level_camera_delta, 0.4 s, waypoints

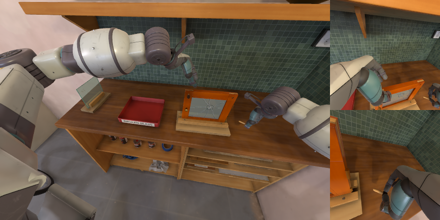R 458 520 427, -19 98 -6, 75 18 64, 1, tips 24 41 133, 28 70 135, 9 56 78. L 137 287 509, 57 82 -9, -14 -1 -99, 40, tips 21 -28 153, 30 -88 154, 6 -88 154. Base. Head 22 43. Camera 605, 0 69 73, 100 0 0

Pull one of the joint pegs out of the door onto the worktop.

R517545509508483482499t500506497i501492495m500501499 L501501500500500500500t500500500i500500500m500499500 B500500500
